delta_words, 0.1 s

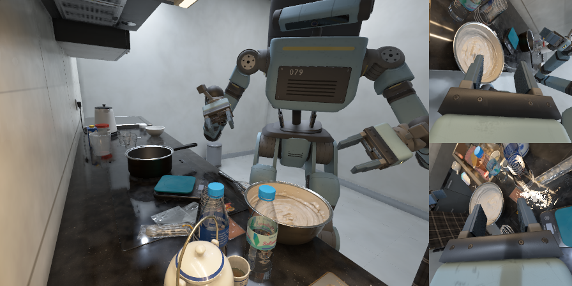R 26 122 644, 15 52 -84, -92 39 8, 57. L 345 150 466, -91 41 6, -25 -67 70, 57. Camera 397, 1 27 96, 100 -4 0

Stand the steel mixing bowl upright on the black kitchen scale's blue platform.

R right 22 down 36 near 11 tipaway 3 cw 2 tipright 5 L right 10 down 29 away 2 tipaway 4 ccw 7 tipright 3
